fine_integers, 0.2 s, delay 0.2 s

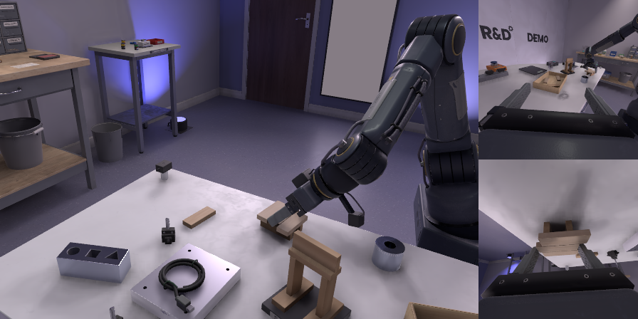R 365 -546 46, -20 -60 -77, 95 -31 -1, 80. L 387 175 185, 45 -89 -7, -89 -45 0, 110. Base. Camera 1036 -404 493, -84 -32 -43, -37 93 3
36517,-54552,4643,21370,15468,-7707,7961,38661,17486,18520,16061,-9915,14960,11000,0,0,0

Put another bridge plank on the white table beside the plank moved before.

36520,-54632,5282,21376,15460,-7700,7335,38660,17492,18523,16053,-9919,14970,11000,-2,13,0
